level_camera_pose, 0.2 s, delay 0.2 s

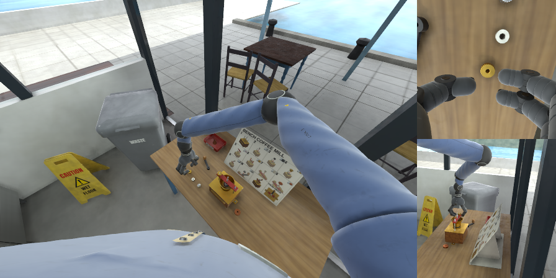R -130 889 484, -1 100 0, -72 -1 -70, 26, tips 0 -25 158, 15 24 160, -15 24 160. Camera 946, 0 77 64, 100 0 0
R468722371499600500428499430026t500500500i500500500m500500500

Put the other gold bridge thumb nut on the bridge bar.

R468724371499600500428499430026
